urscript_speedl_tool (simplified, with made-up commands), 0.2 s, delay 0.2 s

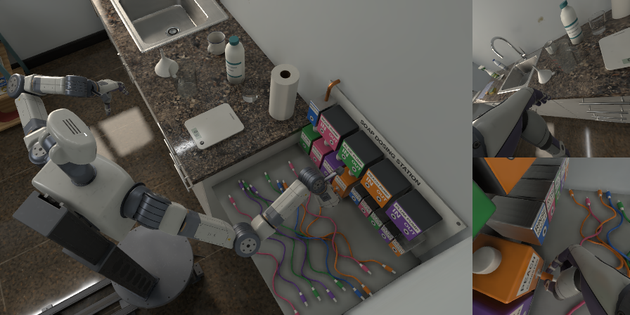R 338 1325 591, 30 76 58, 43 43 -79, 2, tips 14 35 124, 19 59 126, 6 45 63, -10 43 56, -22 42 51. L -528 1104 902, 0 100 0, -47 0 -88, 96, tips 15 12 123, 21 -106 124, 4 -106 125, -13 -107 122, -28 -104 102. Base. Camera 1375, -4 87 50, 100 4 0

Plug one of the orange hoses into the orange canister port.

right: speedl(in_tool([0.004, -0.001, 0.001, 0.00, 0.00, 0.00]), a=5)
right: rq_move(255)
right: set_thumb([0.000, 0.000, 0.000])
right: set_index([0.000, 0.000, 0.000])
right: set_middle([0.000, 0.000, 0.000])
right: set_ring([0.000, 0.000, 0.000])
right: set_little([0.000, 0.000, 0.000])
left: speedl(in_tool([0.000, 0.000, 0.000, 0.00, 0.00, 0.00]), a=5)
left: rq_move(0)
left: set_thumb([0.000, 0.000, 0.000])
left: set_index([0.000, 0.000, 0.000])
left: set_middle([0.000, 0.000, 0.000])
left: set_ring([0.000, 0.000, 0.000])
left: set_little([0.000, 0.000, 0.000])
set_base([0.000, 0.000, 0.00])
